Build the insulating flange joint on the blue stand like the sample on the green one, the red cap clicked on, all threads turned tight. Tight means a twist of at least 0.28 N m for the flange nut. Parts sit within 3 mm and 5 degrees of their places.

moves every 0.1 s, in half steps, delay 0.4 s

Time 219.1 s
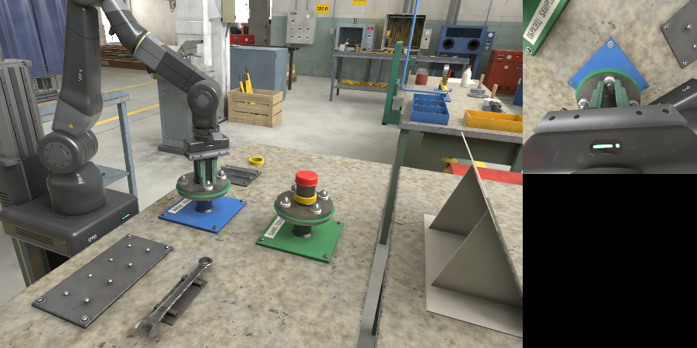C523 R465601466499600500404499471018e399480483

R500498498500608500500
R500498498500592500500
R500498498500564500510
R500498498500528500507
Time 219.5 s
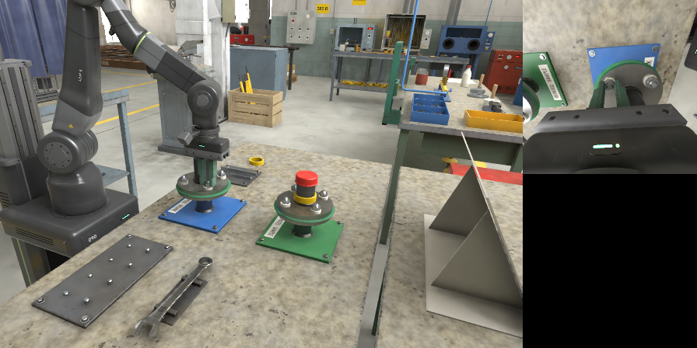C523 R465601466499600500418500557018e399480483

hold
R500498498500500500500
hold
R498500500
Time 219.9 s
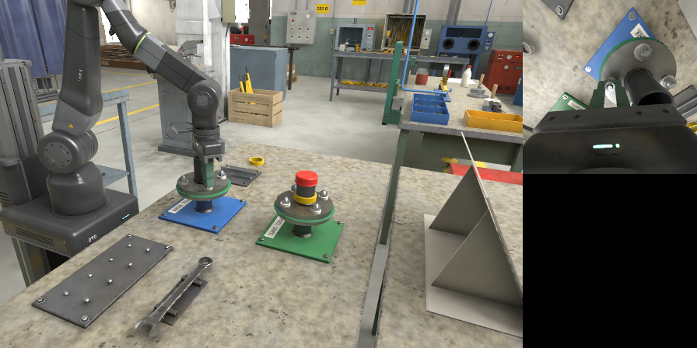C523 R465601466500600500463500593018e399480483

R498500500500472500500
R498500500500426500500
R498498500500394500500
R498498500500384500500
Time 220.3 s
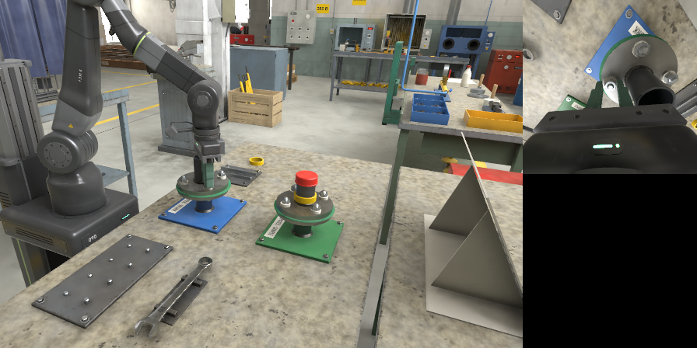C523 R465601466500600500464500593025e399480483

R498498500500382500500
R498500500500382500500
R498500498500384500500
R498500498500384500500
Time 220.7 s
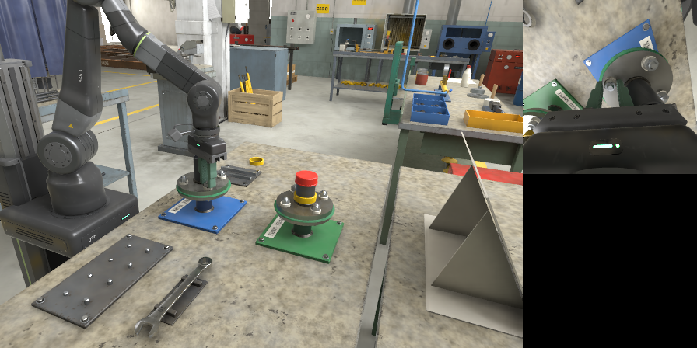C523 R465601466499600500418500557025e399480483

R498498500500382500500
R500498500500382500500
R500500500500382500500
R498500498500384500500
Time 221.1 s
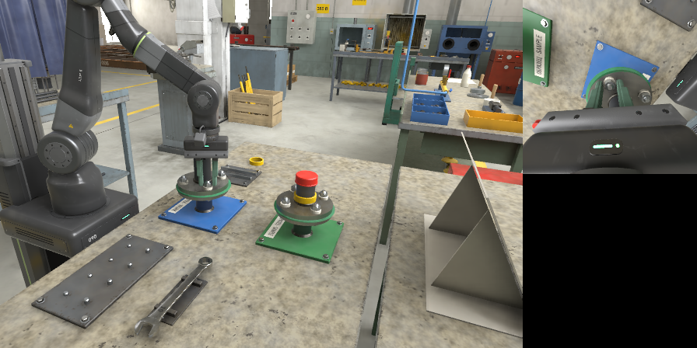C523 R465601466500600500404500472025e399480483

R498498498500384500500
R498498500500382500500
R498500500500382500500
R498500500500382500500
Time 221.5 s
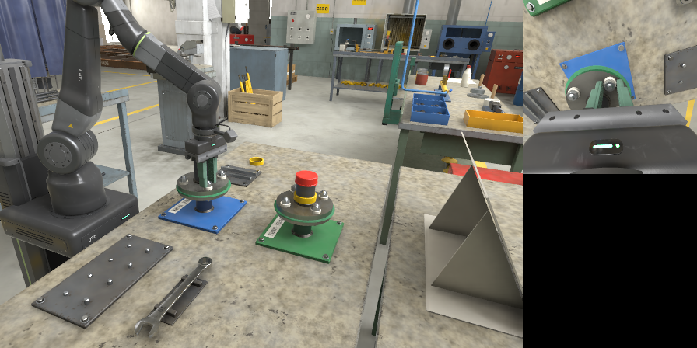C523 R465601466500600500463500407025e398480483

R500500500500382500500
R500498500500384500500
R498498500500384500500
R498498500500382500500
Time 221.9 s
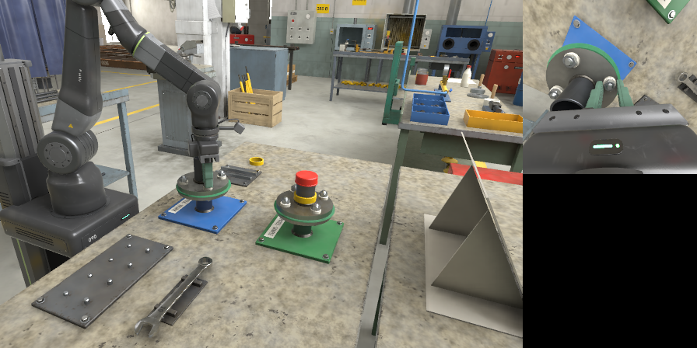C523 R465601466500600500549500413025e398480483

R498500500500382500500
R498500498500384500500
R498500498500392498500
R498498500500408498500
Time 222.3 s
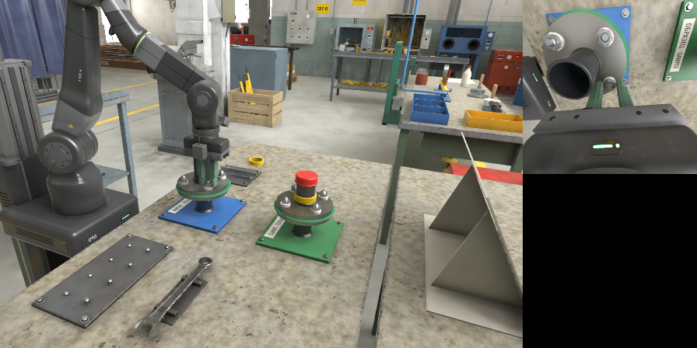C523 R465601466500600500599500484025e399480483

R498498500500436500475
R500500500500472500500
R500500500500494500500
hold
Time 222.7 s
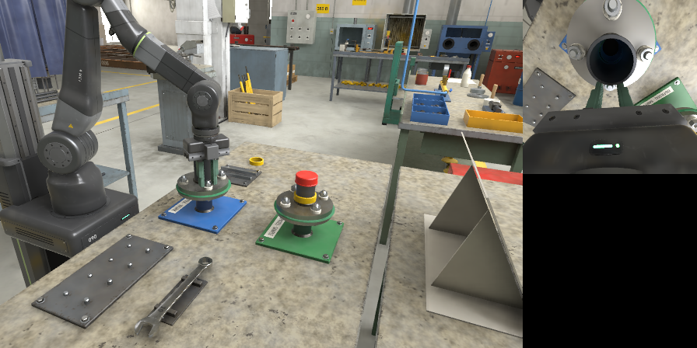C523 R465601466500600500577500563025e398480483

hold
hold
R498498500500526500500
R498498500500570500500
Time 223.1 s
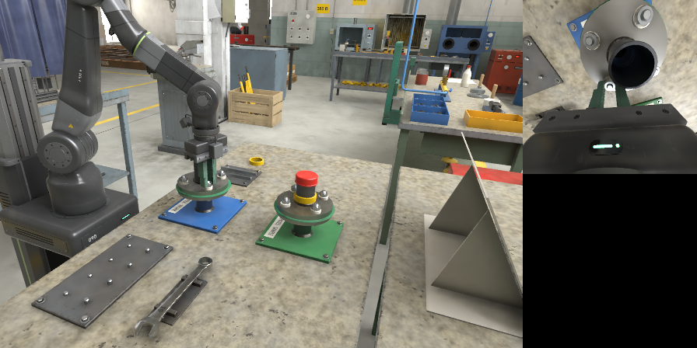C523 R465601466500600500563500578018e399480483

R498498500500602500500
R498498500500610500500
R498498500500612500500
R498498500500612500500
R500498500500612500500
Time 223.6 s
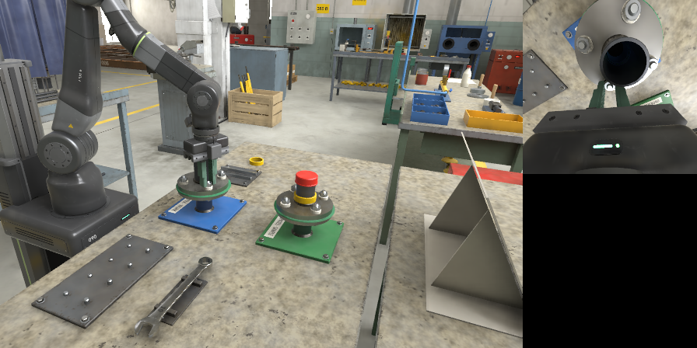C523 R465601466500600500586500551018e399480483

R500498500500612500500
R500498500500610500500
R500498500500610500500
R500498500500612500500
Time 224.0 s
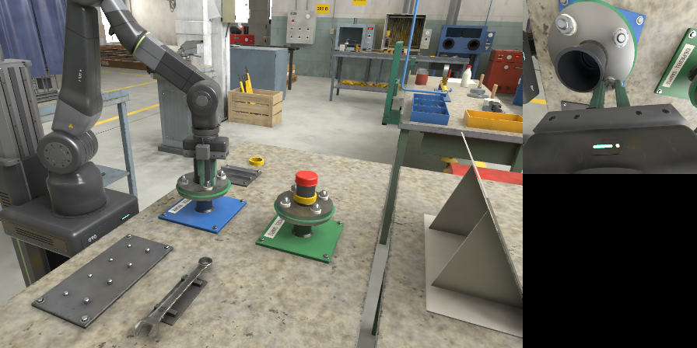C523 R465601466500600500595500469018e399480483

R500498500500612500500
R500498500500604500500
R500498500500590500500
R500498498500562500500
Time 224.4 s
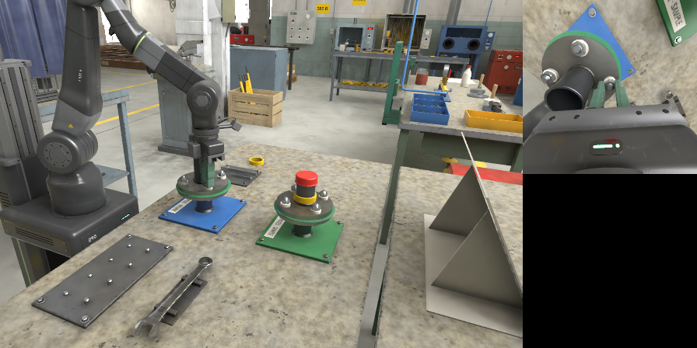C523 R465601466500600500539500408018e399480483

R500498498500528498500
hold
hold
R500498498500532500500
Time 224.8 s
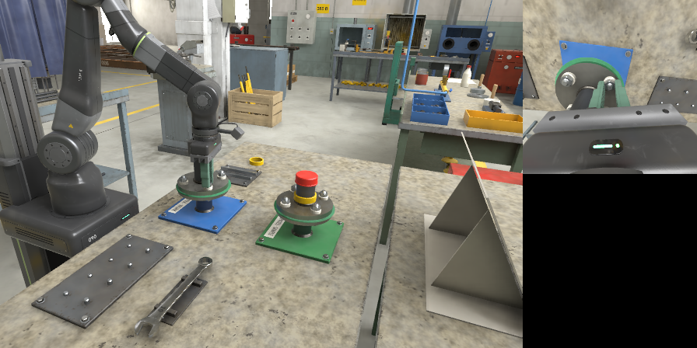C523 R465601466500600500468500405018e399480483

R500498498500562500500
R500498498500572500500
R500498498500572500500
R500498498500572500500
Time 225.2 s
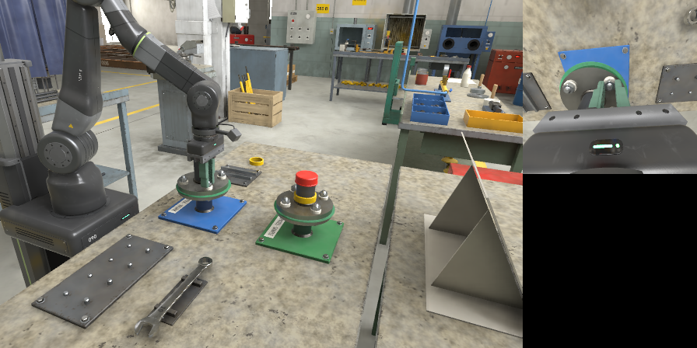C523 R465601466500600500458500409018e399480483

R500498498500572500500
R500498498500562500500
R500498498500550500500
R500498498500546500500
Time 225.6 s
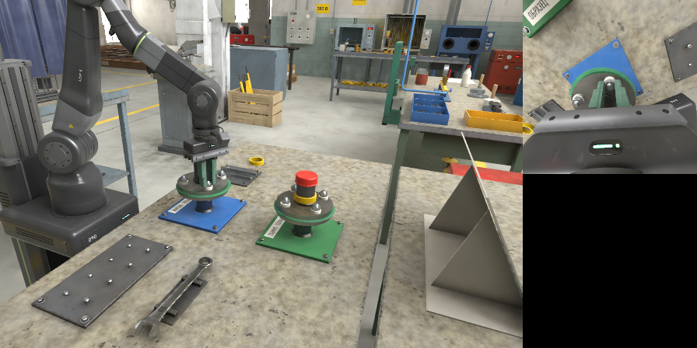C523 R465601466500600500417500444018e399480483

R500498498500546500500
R500498498500546498500
R500498498500546498500
R500498498498536500500
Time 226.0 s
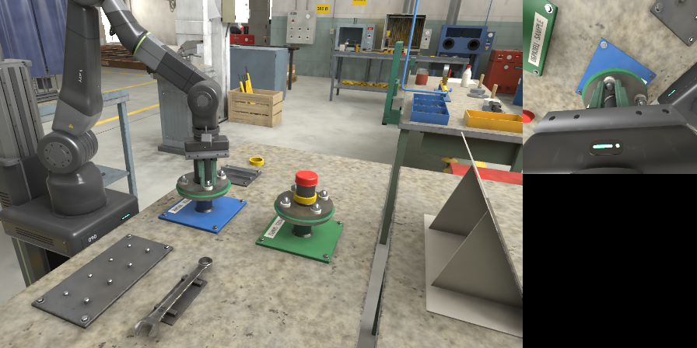C523 R465601466499600500401500485018e399480483

R498500500500492500500
hold
hold
hold
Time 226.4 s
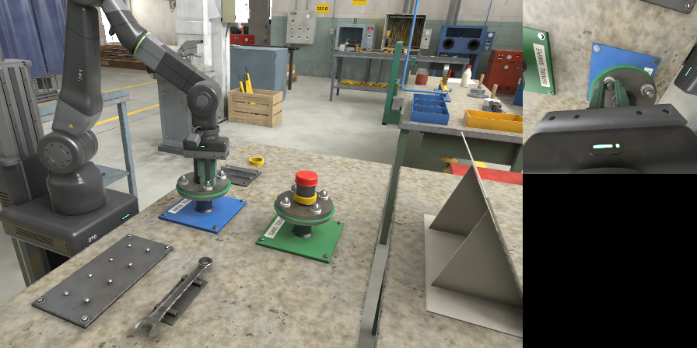C523 R465601466500600500402500517018e399480483

hold
R498500498500528500500
R498500498500552500500
R498500500500540500500
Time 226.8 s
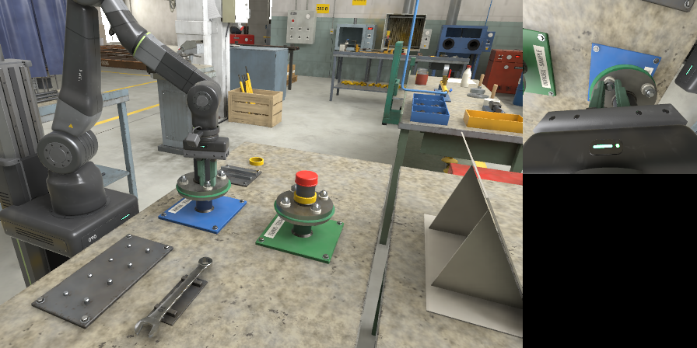C523 R465601466500600500401500512018e399480483

hold
hold
R498500500500504500510
R498500500500504500506
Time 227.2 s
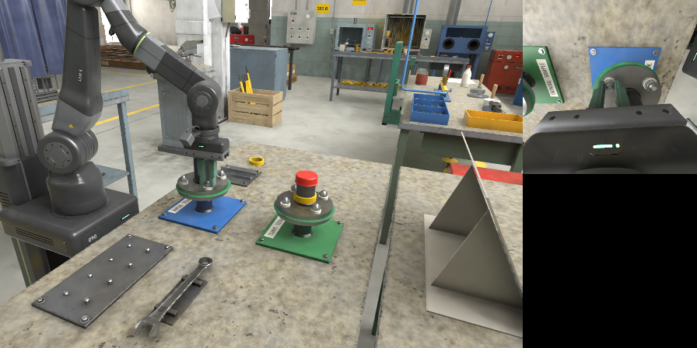C523 R465601466500600500406500534019e399480483

hold
hold
R500494500
R500472498
R498446498500498500500
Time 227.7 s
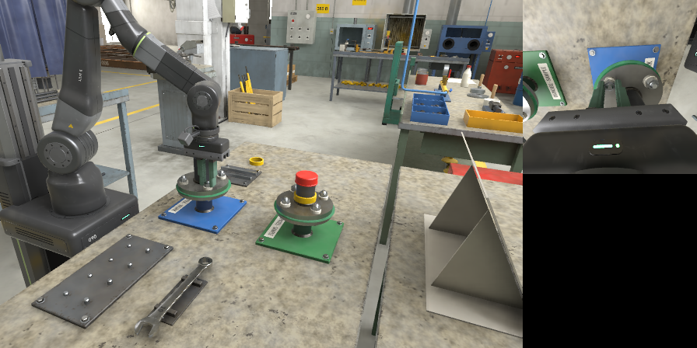C523 R465601466500600500406500535028e399480483

R501422504500488500500
R506412515500478500500
R511424541500474500500
R517448566500470500500
